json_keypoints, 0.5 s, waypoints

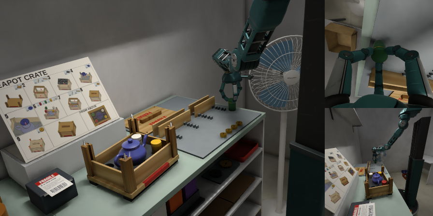R 523 -246 69, 0 0 -100, -3 100 0, 32, tips 0 -22 152, 21 12 151, -22 13 152. Base. Camera -505 752 619, 81 -46 -37, -53 -84 -11
{"arm": {"points": [522.6, -246.4, 189.0, 523.5, -272.0, 68.9, 521.9, -220.3, 69.0], "thumb": [0.0, -22.4, 151.7], "index": [21.5, 12.4, 151.3], "middle": [-21.9, 12.6, 152.0]}, "base": [0.0, 0.0, 0.000]}

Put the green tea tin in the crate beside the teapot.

{"arm": {"points": [545.7, -209.4, 241.4, 548.7, -227.5, 121.4, 543.2, -190.9, 121.5], "thumb": [0.0, 5.4, 135.5], "index": [-11.7, -7.2, 128.1], "middle": [12.8, -7.2, 127.4]}, "base": [0.3, 0.0, 0.000]}
